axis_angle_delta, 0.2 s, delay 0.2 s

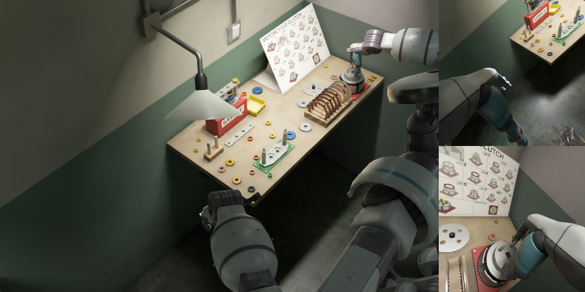R 652 -676 125, 1 -1 -100, 70 -72 1, 41, tips 21 16 154, 21 98 155, 8 56 79. L 443 449 235, -25 5 -97, -95 17 25, 119, tips 22 14 152, 30 -130 154, 6 -130 154. Base. Camera -99 938 1428, 50 -46 -73, -73 -69 -6

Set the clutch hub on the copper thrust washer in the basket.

right position: 0.0 -0.1 -0.2; rotation: 0.01 0.07 1.00 0.5; gripper: 2.6; thumb: 0.1 2.1 -0.2; index: 0.2 -2.0 -0.3; middle: 0.0 0.0 0.0
left position: 0.0 0.0 0.0
base: 0.0 0.0 0.0
